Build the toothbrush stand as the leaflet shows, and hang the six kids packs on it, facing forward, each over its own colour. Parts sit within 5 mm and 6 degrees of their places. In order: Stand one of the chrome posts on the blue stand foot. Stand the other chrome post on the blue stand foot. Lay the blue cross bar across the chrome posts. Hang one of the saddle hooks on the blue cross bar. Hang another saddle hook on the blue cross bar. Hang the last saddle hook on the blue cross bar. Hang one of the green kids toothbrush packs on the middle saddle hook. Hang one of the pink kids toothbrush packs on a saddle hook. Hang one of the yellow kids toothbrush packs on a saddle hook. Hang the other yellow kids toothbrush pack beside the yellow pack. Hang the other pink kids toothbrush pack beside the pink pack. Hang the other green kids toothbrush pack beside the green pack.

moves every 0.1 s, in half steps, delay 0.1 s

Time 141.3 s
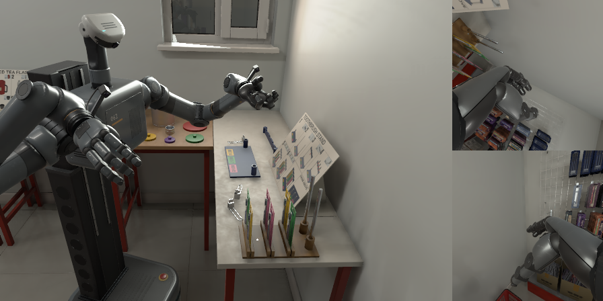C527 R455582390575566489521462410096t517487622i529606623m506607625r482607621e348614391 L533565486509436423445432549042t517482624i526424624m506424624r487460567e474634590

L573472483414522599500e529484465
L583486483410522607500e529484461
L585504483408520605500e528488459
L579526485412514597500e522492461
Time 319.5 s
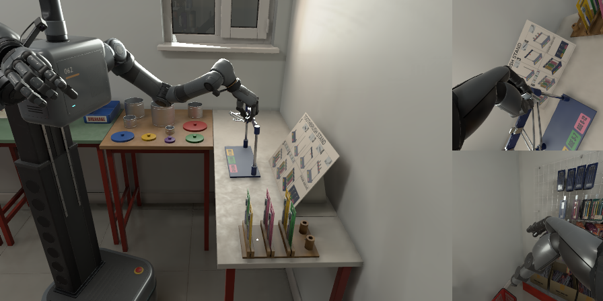C527 R422548399575566490521462410096t517487622i529606623m506607625r482607621e314580400 L527617555508595529404501526001t516463622i524442626m506449623r487458557e432612594

L554496566500442500500t507468484i498527487m500510495r500499499
L540516544500460500500
L525528521502480500500
L514522507
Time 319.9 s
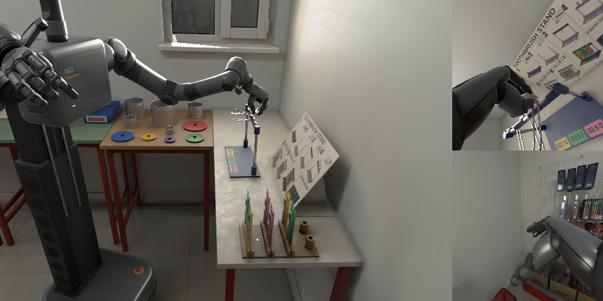C527 R422548399575566489521462410096t517487622i529606623m506607625r482607621e314580400 L536618567497596529401500490001t516463622i524442626m506449623r486457556e440607589

Lt507471486i498526487m500508495
Lt506477490i498523489m500505497
Lt506478491i498522490m500504498
L496500496
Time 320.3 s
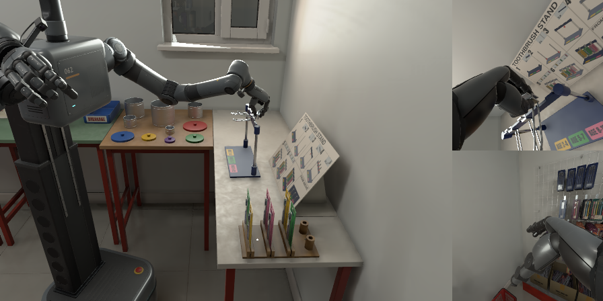C527 R422548399575566490521462410096t517487622i529606623m506607625r482607621e314580400 L537620567497595530401500488001t516464622i524442626m506449623r486457556e440607588

L483494477500502500500
L466490453498508500500
L453490430498516500500
L445498416496522500500
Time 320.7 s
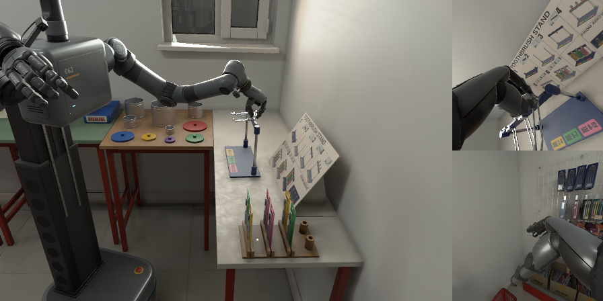C527 R422548399575566489521462410096t517487622i529606623m506607625r482607621e314580400 L532618560498596529400501493002t517464622i524442626m506449623r486457556e439609587

L449520412494532498500t506476489i498523489
L459542416494540498500t506472487i498525488m500506497
L473566425492550500500t507469484i498527486m500508495
L484582437488556502500t507467483i498528485m500509495
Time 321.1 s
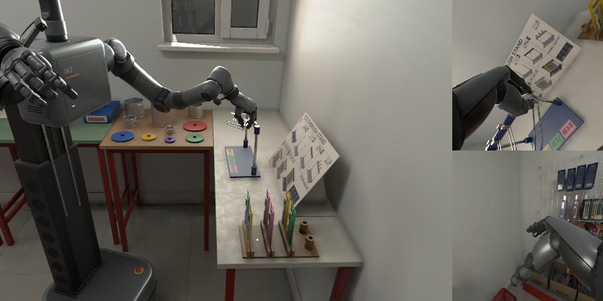C527 R422548399575566490521462410096t517487622i529606623m506607625r482607621e314580400 L523624541508597525402503519001t516464622i524443626m506449623r486457556e433615586

L490588446486560501500
L492592446486564501500m500508496
L494590446486568503500
L496584450486570505500
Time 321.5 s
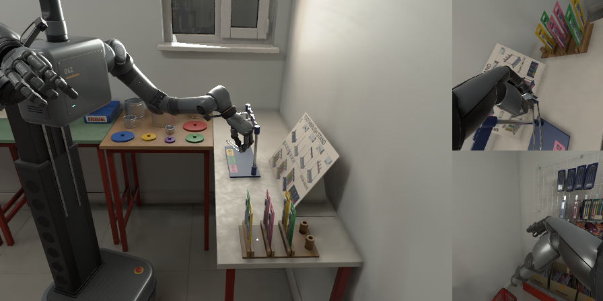C527 R422548399575566490521462410096t517487622i529606623m506607625r482607621e314580400 L520644528515598511421505561001t516463622i524443625m506450623r486457556e426619589

L496578452486570505500
L498576454486570507500
L498572456488568510500
L500568458490562510500
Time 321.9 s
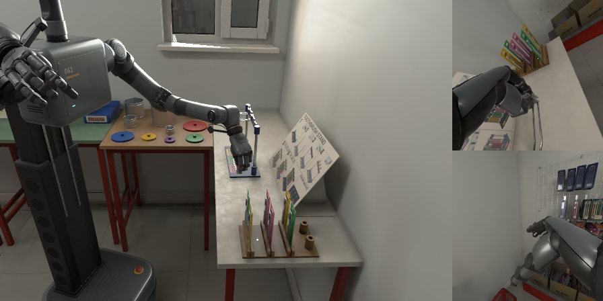C527 R422548399575566490521462410096t517487622i529606623m506607625r482607621e314580400 L519661516512599495462509592001t516463622i524443625m506450623r486457556e430616590

L499562468492548508500
L499556478494532504500
L498550490496516502500
L498544500
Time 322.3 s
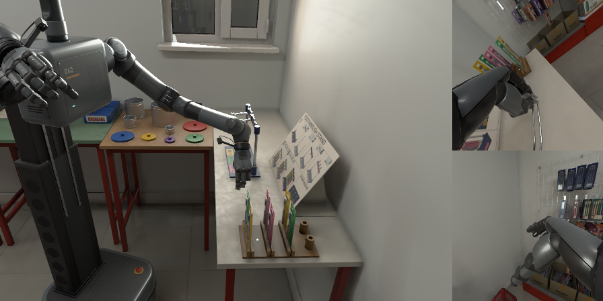C527 R422548399575566489521462410096t517487622i529606623m506607625r482607621e314580400 L518675509504599488493513599001t516463622i524443625m506450623r486457556e439612579

L500538504500502500500
L500532502
L502518500
Lt508468484i498529485m500507496
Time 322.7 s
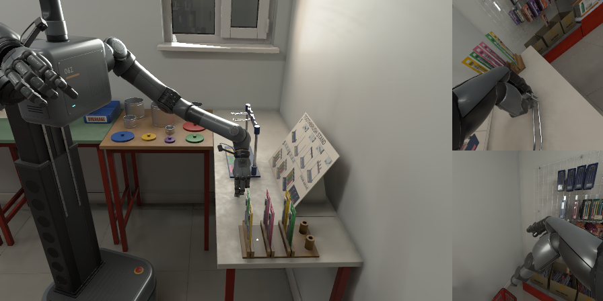C527 R422548399575566489521462410096t517487622i529606623m506607625r482607621e314580400 L518683509504599487494513599001t516463622i524443625m506450623r486457556e441611573

hold
L498500500
hold
hold
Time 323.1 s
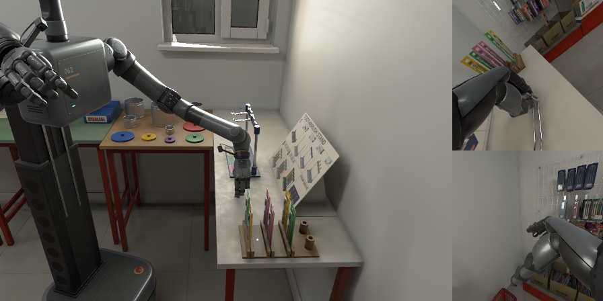C527 R422548399575566490521462410096t517487622i529606623m506607625r482607621e314580400 L518683509504599487494513599001t517463622i524443626m506450623r486457556e441611573

L500502500
L500506500
L500508500
L502508500500498500500
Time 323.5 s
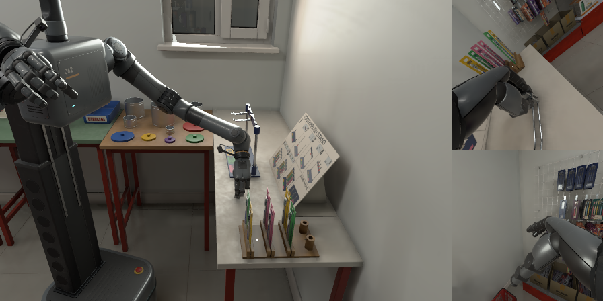C527 R422548399575566490521462410096t517487622i529606623m506607625r482607621e314580400 L518684509504599487494513599001t517463622i524443626m506450623r486457556e441611573

L502508500
L500500500t508468484i498529484m500506497
hold
hold
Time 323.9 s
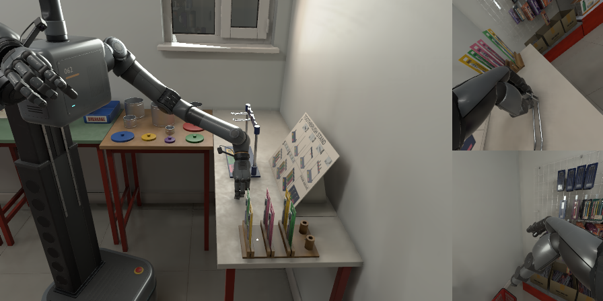C527 R422548399575566490521462410096t517487622i529606623m506607625r482607621e314580400 L518685509504599487493513599001t517463622i524443625m506450623r486457556e441611572

hold
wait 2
Lt508469485i498526487m500505497
L500500502t504484495i499514495m500503499
L500498502t500501500i500501500m500500501
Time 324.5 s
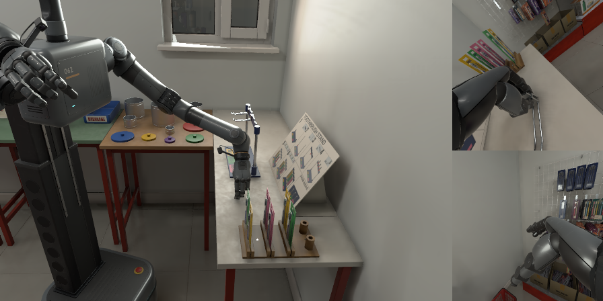C527 R422548399575566490521462410096t517487622i529606623m506607625r482607621e314580400 L518685509504599487493513599001t517463622i524442625m506450623r486457556e441612572

Li500499500m500499500
Lt500501499i500499499m500498499
Lt500501499i500498499m500497499
Lt500502500i500497500m500496500
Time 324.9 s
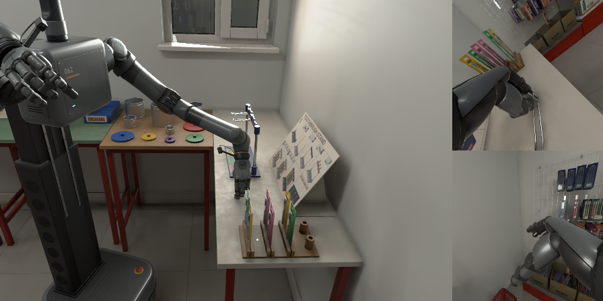C527 R422548399575566490521462410096t517487622i529606623m506607625r482607621e314580400 L518685509504599487493513599006t517466622i525440626m506448623r486457556e441612572

Lt500509501i501491499m500487501r500502504
Lt500512501i501489499m500484501r500501505
Lt500509501i501492499m500487501r500501505
Lt500504501i500497500r500501506
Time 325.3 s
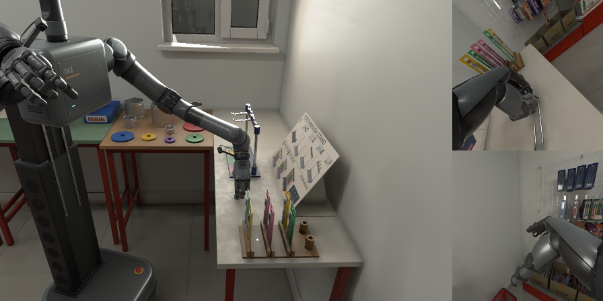C527 R422548399575566490521462410096t517487622i529606623m506607625r482607621e314580400 L518685509504599487493513599027t517475623i526430624m506434624r487458560e441612572

L500496500r500501505
L500472500r500501504
L500448500500502498500
L496444500502508490500r500500501
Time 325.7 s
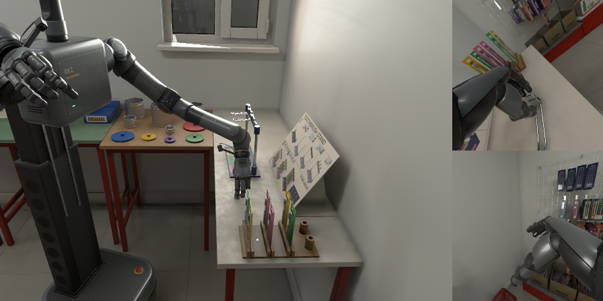C527 R422548399575566490521462410096t517487622i529606623m506607625r482607621e314580400 L519681509504599487493513599032t516478624i526429625m506430624r487460566e441612574

L490456500507514482500
L486468499507520478500
L486474497507522476500
L488478500507520476500
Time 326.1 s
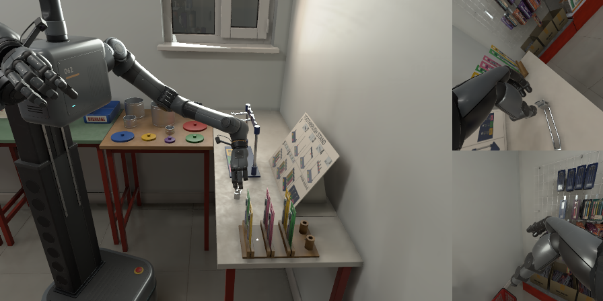C527 R422548399575566490521462410096t517487622i529606623m506607625r482607621e314580400 L517671509517598490506509599032t516478624i526429625m506430624r487460566e438612581

L488478500509516480500
L488484500509512486500
L490494498506508492500
L496510500504504496500
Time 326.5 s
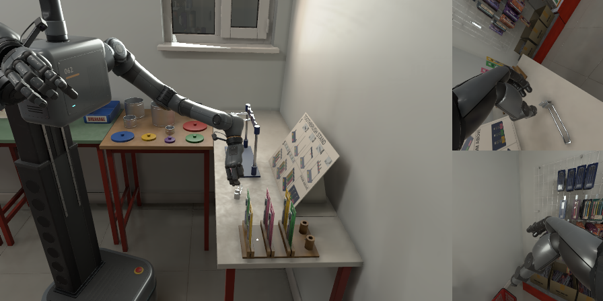C527 R422548399575566490521462410096t517487622i529606623m506607625r482607621e314580400 L515667509529595494518501598032t516478624i526429625m506430624r487460566e436613586

L502520500
L504516500
L502506500
hold
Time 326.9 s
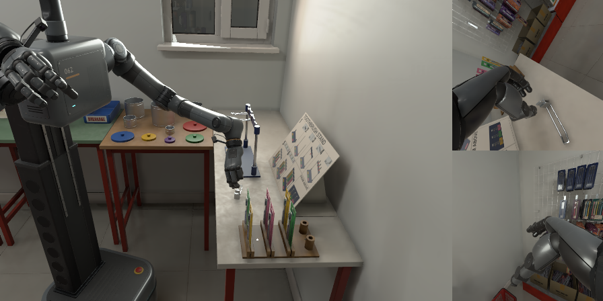C527 R422548399575566490521462410096t517487622i529606623m506607625r482607621e314580400 L515670509530595495519500598032t516478624i526429625m506430624r487460566e436613585

hold
L502520498t500496499i500502500m500502500
L506542496t500494499i500505500m500504500
L508552496500500498500t500494500
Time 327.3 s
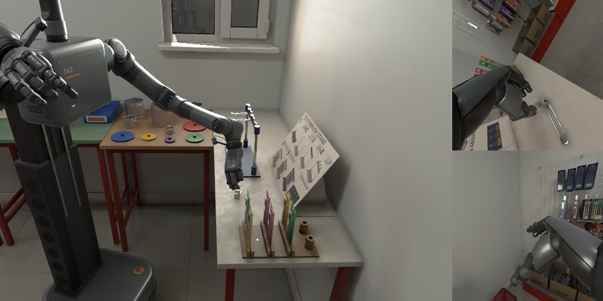C527 R422548399575566490521462410096t517487622i529606623m506607625r482607621e314580400 L515673509530595495519500598029t517476623i526430625m506431624r487460566e436613584

L508550498i500505500m500504500
L506542500t500497500i500505500m500504500
L504532500t500496500i500505500m500504500
L502518500t500496500i500505500m500504500
